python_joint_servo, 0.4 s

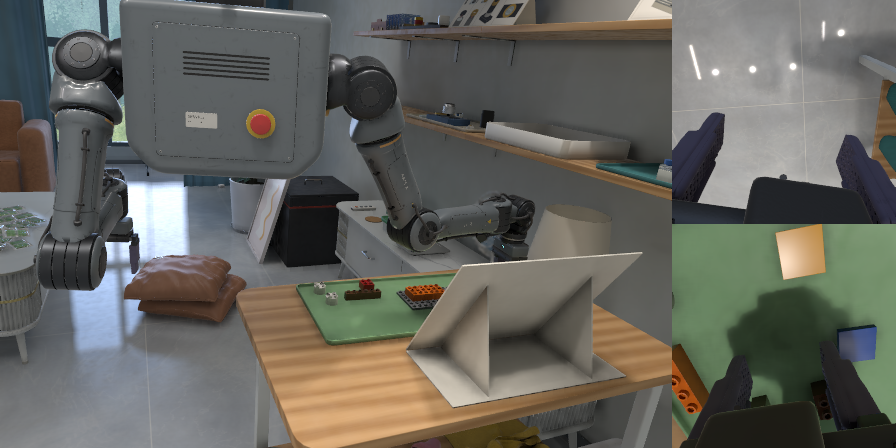R joints 12 21 60 71 5 -95 15, 282 -718 37, 0 0 -100, -99 -15 0, 58. L joints -30 0 6 132 16 -102 -21, 250 302 65, 0 0 -100, 0 -100 0, 94. Torso joints 456. Base. Camera -943 -84 591, 94 -12 -31, -10 -99 8
right.servo_j([0.201, 0.373, 1.039, 1.245, 0.086, -1.661, 0.259])
right.gripper.move(0.058)
left.servo_j([-0.531, 0.006, 0.107, 2.303, 0.283, -1.783, -0.366])
left.gripper.move(0.094)
torso.move(0.456)
base.move(0.000, 0.000, 0.000)

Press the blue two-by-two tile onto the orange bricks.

right.servo_j([0.134, 0.336, 1.164, 1.322, 0.074, -1.683, 0.195])
left.servo_j([-0.529, 0.006, 0.107, 2.303, 0.283, -1.784, -0.366])
